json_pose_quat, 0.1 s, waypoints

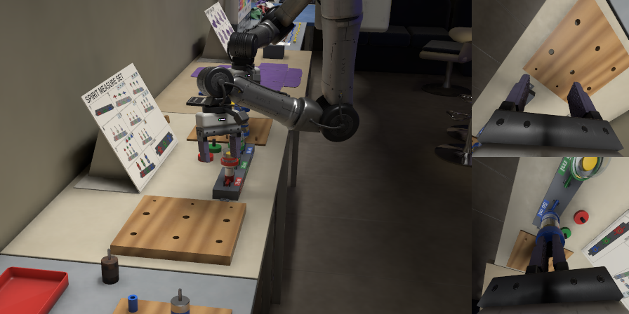R 297 -125 186, 0 0 -100, 76 65 0, 11. L 287 316 179, -11 18 -98, 84 54 0, 67. Base. Camera 57 1659 701, 13 -92 -36, -99 -15 2
{"right": {"position": [0.297, -0.125, 0.186], "rotation": [0.000, -0.421, -0.907, -0.001], "gripper": 0.011}, "left": {"position": [0.287, 0.316, 0.179], "rotation": [0.092, -0.477, -0.873, -0.050], "gripper": 0.067}, "base": [0.000, 0.000, 0.000]}

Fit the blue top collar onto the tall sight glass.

{"right": {"position": [0.296, -0.125, 0.179], "rotation": [0.000, -0.421, -0.907, 0.000], "gripper": 0.000}, "left": {"position": [0.288, 0.316, 0.179]}}
